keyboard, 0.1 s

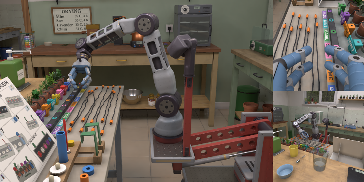R -294 378 1327, -1 64 -77, -100 -1 1, 24, tips 18 -20 147, 18 20 147, -18 20 147, -18 -20 147. Base. Camera 1295, -1 30 95, 100 2 0

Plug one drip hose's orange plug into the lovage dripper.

> f5
